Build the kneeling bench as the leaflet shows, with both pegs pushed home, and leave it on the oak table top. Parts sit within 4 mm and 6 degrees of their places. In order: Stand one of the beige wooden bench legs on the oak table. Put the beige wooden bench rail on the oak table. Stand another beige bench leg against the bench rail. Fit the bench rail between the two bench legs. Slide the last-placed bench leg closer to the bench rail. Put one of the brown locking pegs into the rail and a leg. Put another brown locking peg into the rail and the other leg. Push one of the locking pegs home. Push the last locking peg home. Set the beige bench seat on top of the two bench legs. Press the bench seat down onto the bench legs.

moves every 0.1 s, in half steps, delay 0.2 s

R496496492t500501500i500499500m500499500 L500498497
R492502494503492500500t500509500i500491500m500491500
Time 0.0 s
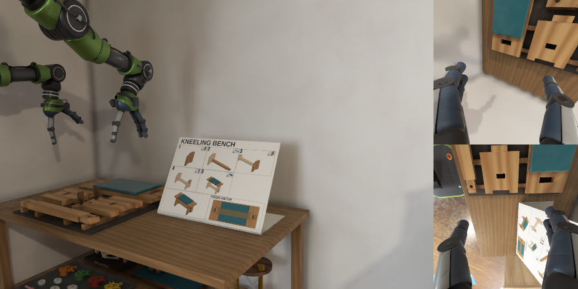C508 R426538566500600500548500588126t500425646i512574647m488574647e400451507 L346538627523588542458548423126t500575645i512426647m488426647e299477540

R482510496506478499500t500512500i500488500m500488500
R468522498506458499500t500511499i500489499m500489499
R457532499506440499500t500510499i500490499m500490499
R444540497504422498500t500511500i500489500m500489500
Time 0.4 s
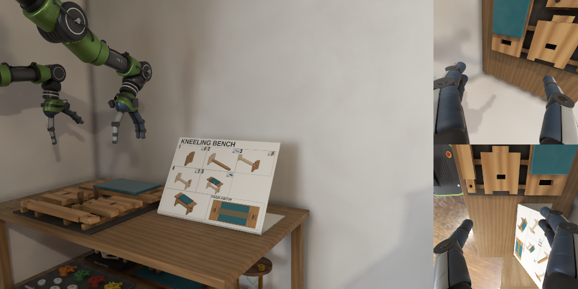C508 R424540566500600502539498592108t500437646i512562647m488562647e398455506 L346538627523588542458548423126t500575645i512426647m488426647e299476541

R433546495502408497500t500512500i500488500m500488500 L497498498
R422550489498396496500t500512500i500488500m500488500
R417550485494392495500t500507500i500495500m500495500
R415550481488390496500t500511500i500492500m500492500
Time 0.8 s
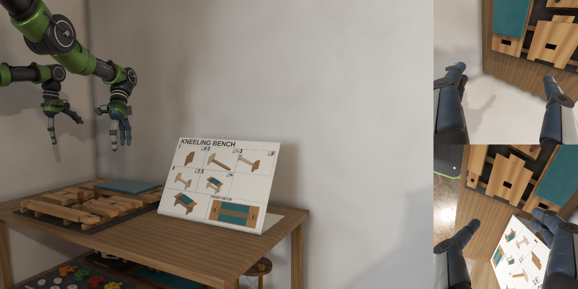C508 R415547566499600503493497600081t500450645i512548647m488548647e388464503 L346538627523588542458548423126t500575645i512426647m488426647e299476541

R413548477485390496500t500504500i500496500m500496500
R412548476484390498500t500510499i500492500m500492500
R411546473484390498500t500523496i500481498m500481498
R410544472483390499500t500499500i500499500m500499500
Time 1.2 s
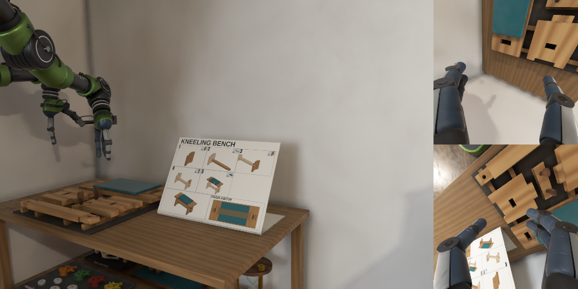C508 R401555563501600496437504577065t500459645i512541647m488541647e376474497 L346538627523588542458548423126t500575645i512426647m488426647e299476541

R410544469480390499500i500505500m500505500
R410544469480392499500
R408544468479392501500
R408542471479392504500
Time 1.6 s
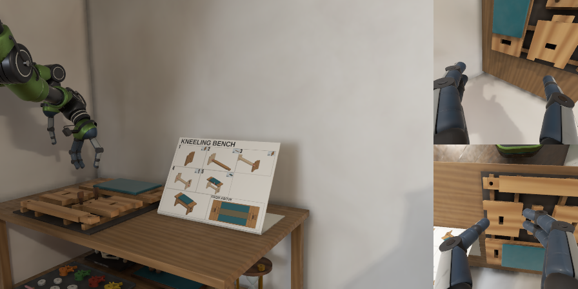C508 R387563559507599488404510526062t500460645i512539646m488539646e365483487 L346538627523588542458548423126t500575645i512426647m488426647e299476541

R407542470481392505500
R413542472482396506500
R417540473485404506500
R429536477486416504500
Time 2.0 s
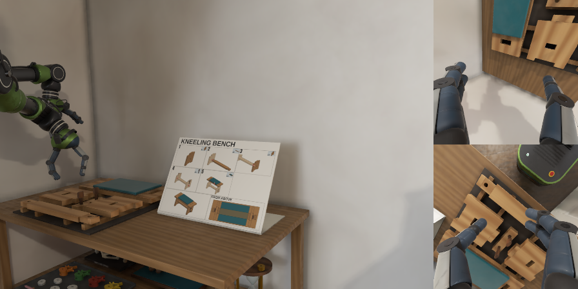C508 R372570554514597482406507466065t500458645i512541646m488541646e359490476 L346538627523588542458548423126t500575645i512426647m488426647e299476541

R440532483489428504500
R454524487492444504500
R466518491496458505500
R478512493498474503500
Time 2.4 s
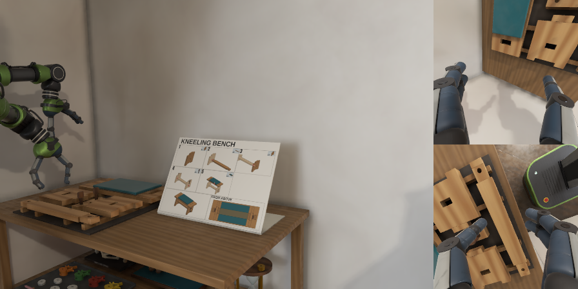C508 R362575551520596482429502430065t500458645i512541646m488541646e356493469 L346538627523588542458548423126t500575645i512426647m488426647e299476541

hold
hold
hold
hold
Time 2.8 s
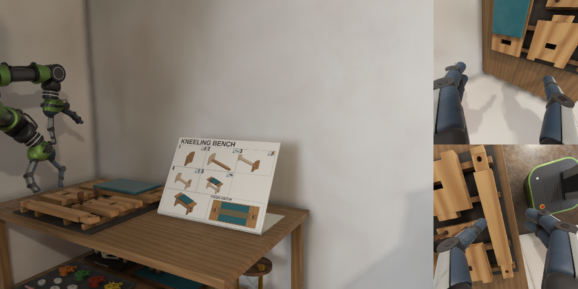C508 R359577551520596483437500422065t500458645i512541646m488541646e356494467 L346538627523588542458548423126t500575645i512426647m488426647e299476541

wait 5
R501498496
hold
hold
hold
R500498497 B501499500
B505493503
B512482507
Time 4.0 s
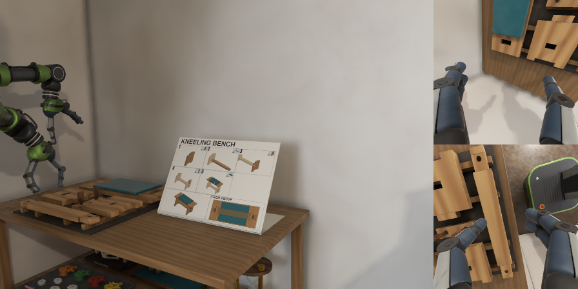C508 R359577550520597483437500422065t500458645i512541646m488541646e356494466 L346538627523588542458548423126t500575645i512426647m488426647e299476541

B521470512
B529460515
B534452518
B537448519
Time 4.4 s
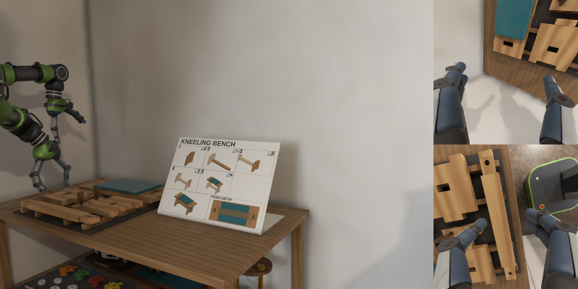C508 R368577553521596484440500420065t500458645i512541646m488541646e369494469 L352538629522588542460548422126t500575645i512426647m488426647e309476542

B537449520
B535453518
B529459516
B522468512
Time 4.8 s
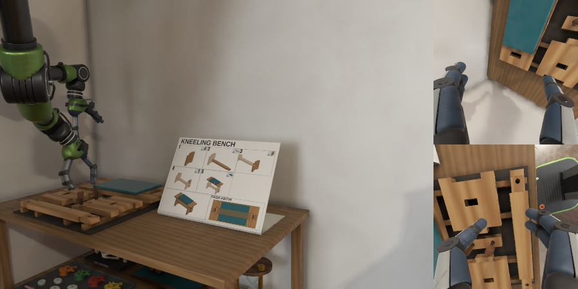C508 R387577559521597485444499417065t500458645i512541646m488541646e387494474 L368538634519588543464548420126t500575645i512426647m488426647e325476545

B514480508
hold
hold
hold
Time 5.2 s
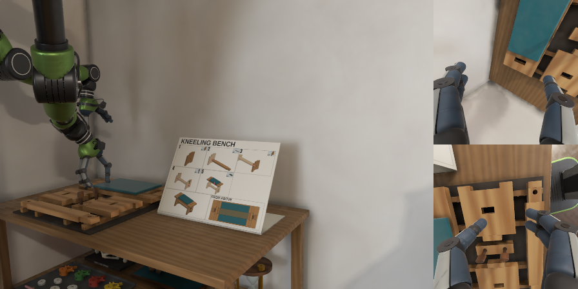C508 R397577563521597486446499416065t500458645i512541646m488541646e402494479 L376538638518588544466548419126t500575645i512426647m488426647e337477547

hold
hold
hold
hold
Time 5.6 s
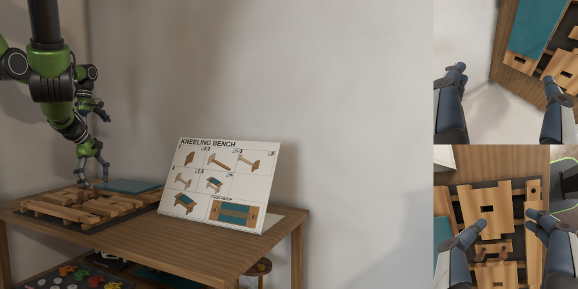C508 R395577563522596486446500416065t500458645i512541646m488541646e402494479 L374538638519588544467548419126t500575645i512426647m488426647e337476547

hold
hold
hold
hold
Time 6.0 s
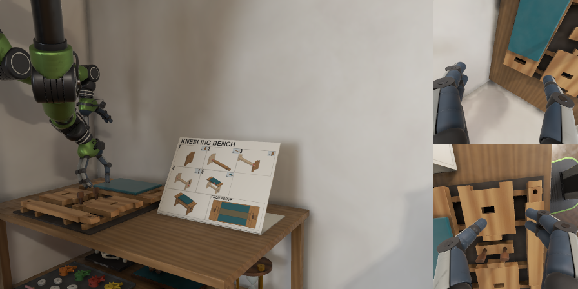C508 R396577563522597486446500416065t500458645i512541646m488541646e403494479 L375538638518588544466548419126t500575645i512426647m488426647e337476547

hold
hold
R501500498 L502500497
R501510498e500510503 L501510496e502508504
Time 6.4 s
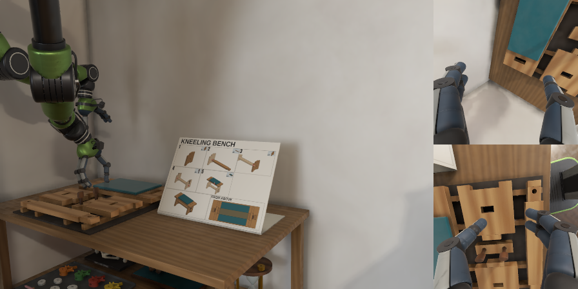C508 R396577563522597486446500416065t500458645i512541646m488541646e402494479 L375538638518588544466548419126t500575645i512426647m488426647e337476547

R500526497e500528503 L500526497e502526504
R500546497e500544503 L498544496e502542504
R500556497e499552504 L500556497e502550504
R501558498e499554504 L501556498e502552504
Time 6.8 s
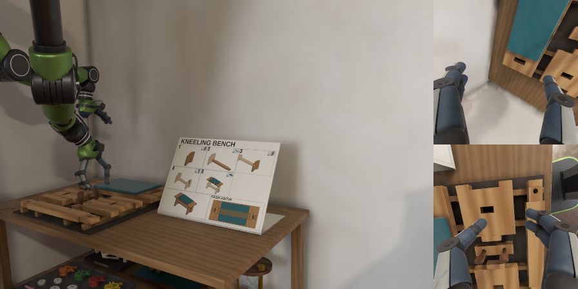C508 R396581563522597486446500416065t500458645i512541646m488541646e402497480 L375542638518588544466548419126t500575645i512426647m488426647e337480547

R501548498e500552503 L501548498e502550504
Re502536501 Le502534504
R500512497
hold
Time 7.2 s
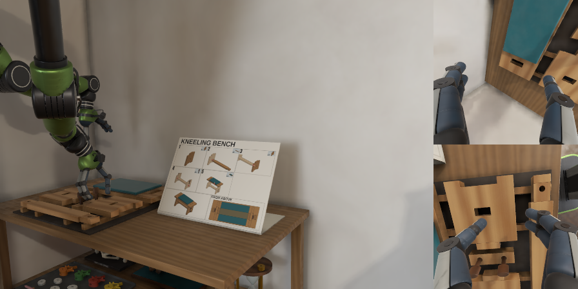C508 R396589563522597486446500416065t500458645i512541646m488541646e402504480 L375549638518588544466548419126t500575645i512426647m488426647e337486547

hold
hold
L500500497
hold
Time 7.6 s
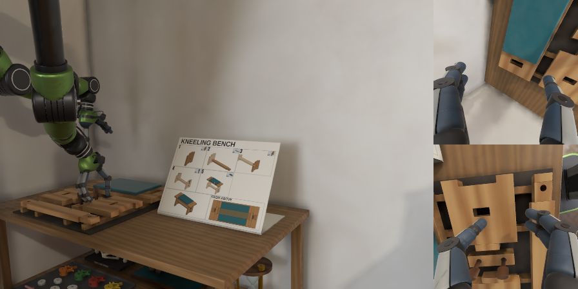C508 R396589563522597486446500416065t500458645i512541646m488541646e402507479 L375550638518588544466548419126t500575645i512426647m488426647e337489547

R504500498 L500502490498492499500t500492500i500508500m500508500
R510502500 L496506476495478496500t500488500i500512500m500512500
R513502503 L494512459489458494500t500489500i500511500m500511500
L490518441483438492500t500489500i500511500m500511500
L487522426479422488500t500489500i500511500m500511500
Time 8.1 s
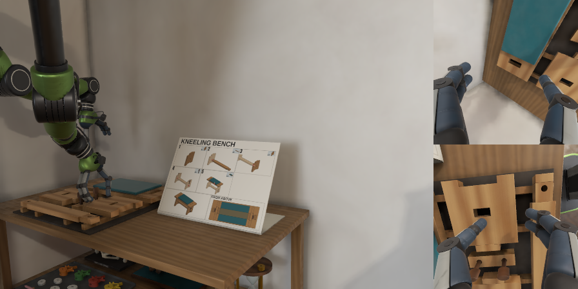C508 R397590563522597486446500416065t500458645i512541646m488541646e403506480 L374551635515589544475546415110t500564646i512437647m488437647e337490545

L483528415476408486500t500489500i500511500m500511500
R501500498 L481530408474400485500t500489500i500511500m500511500
L479532404472394483500t500489500i500511500m500511500
L480532403471392485500t500498500i500502500m500502500
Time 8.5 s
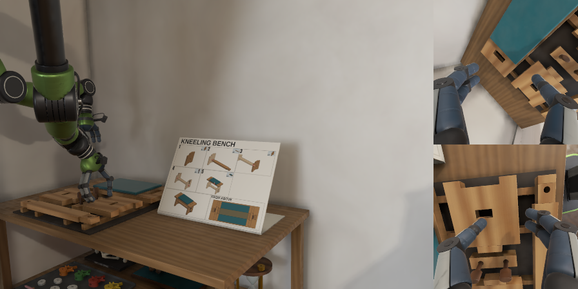C508 R397590564522597486446500416065t500458645i512541646m488541646e403506480 L372556623503593537521536409084t500551646i512450647m488450647e334497538

L480534403470392484500t500486498i500511499m500511499
L480536403470392484500t500496500i500504500m500504500
L479538401471392482500t500486498i500511499m500511499
R500498497 L477538403472390483500t500502500i500499500m500499500
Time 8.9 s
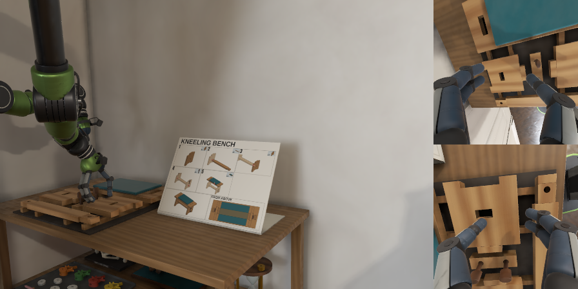C508 R398590564522597486446500416065t500458645i512541646m488541646e403506480 L368561607494598520572518433063t500540645i512460646m488460646e328504527

L476538402472390483500
L476540402472392483500
L476544402472392483500
L477548403472392483500
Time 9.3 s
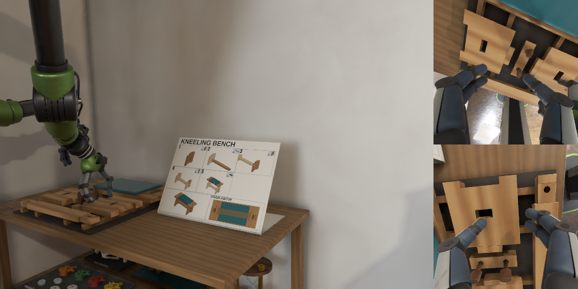C508 R397590564522597486446500416065t500458645i512541646m488541646e403506480 L365568592496600501599504486064t500541645i512460646m488460646e321510512

L477552403472392483500
L479554404472394483500
L478556409474402485500
L479560420477412487500
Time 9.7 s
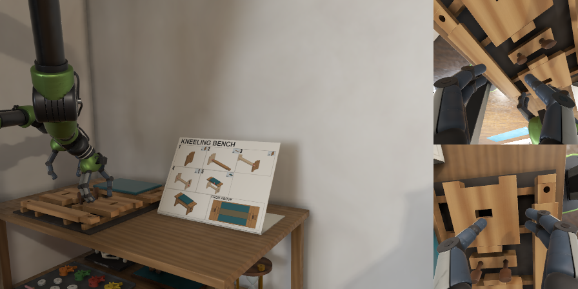C508 R397590564522597486446500416065t500458645i512541646m488541646e403506480 L362575578508599488593497538065t500541645i512459646m488459646e316513498

L482560432482426488500
L488558447486444492500
L493550464491462495500
L496540479
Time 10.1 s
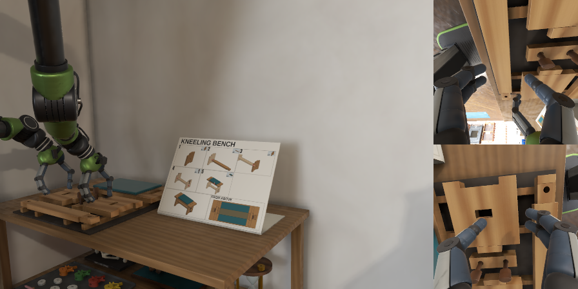C508 R397590564522597486446500416065t500458645i512541646m488541646e403506480 L359585564524596483561499579065t500541645i512459646m488459646e310513480

L497522490498490499500
L499510494
hold
hold
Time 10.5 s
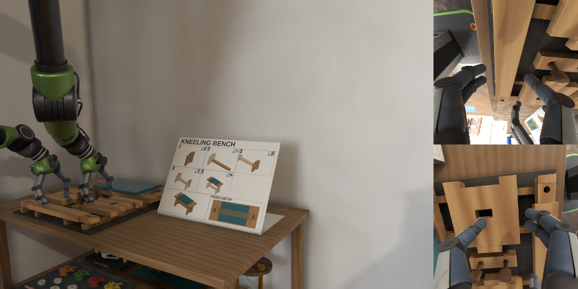C508 R397590564522597486446500416065t500458645i512541646m488541646e403506480 L359591562526595483554500584065t500541645i512459646m488459646e310513478

hold
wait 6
R505510497 L502510497
R507522495 L504522498
R511534493 L504536498502502501500
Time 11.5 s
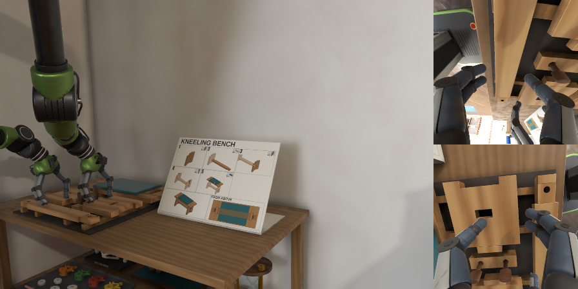C508 R397590564522597486446500416065t500458645i512541646m488541646e403506480 L359591562526595483554500584065t500541645i512459646m488459646e310513478

R511540493503500500500 L503542500
R511538493 L501542498
R509536492 L501538498
R508528493 L501530498
